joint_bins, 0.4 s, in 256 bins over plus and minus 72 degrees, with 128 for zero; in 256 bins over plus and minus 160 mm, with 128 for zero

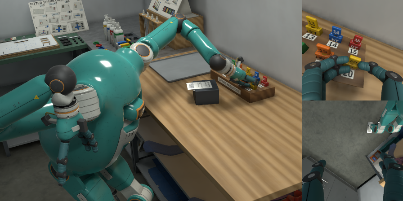R joints 127 145 -68 128 122 -116 -72, 202 -464 254, 0 0 -100, 0 100 0, 126, tips 0 -75 146, 12 74 147, -12 74 147. L joints 80 104 -74 124 -146 70 35, 525 511 72, 59 53 -62, 78 -57 25, 17, tips 0 20 130, 12 -16 131, -12 -12 130. Torso joints 386. Base. Camera 712 -1125 818, -35 82 -45, 93 36 -8

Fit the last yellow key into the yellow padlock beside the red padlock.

128 128 128 128 128 128 128 255 128 128 128 128 128 128 128 128 128 128 128 128 128 128 128 128 48 128 133 129 128 120 130 128 125 128 128 128 128 128
